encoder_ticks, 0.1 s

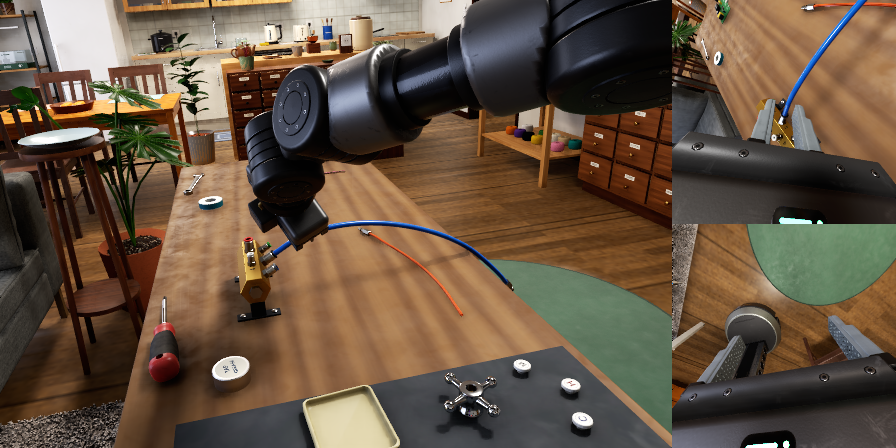R joints -24 135 34 112 -74 37 140, 434 -415 298, 0 0 -100, 0 -100 0, 110. L joints 96 39 -124 56 -13 35 24, 767 339 116, 49 -57 -66, -72 15 -67, 24. Torso joints 670. Camera 356 834 379, 52 -77 -38, -84 -54 -6
1774,3580,2439,3324,1202,2472,3644,110,3144,2493,636,2690,1894,2447,2319,24,670

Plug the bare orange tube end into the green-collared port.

1775,3581,2439,3323,1200,2474,3642,110,3214,2525,621,2822,1816,2348,2356,28,668
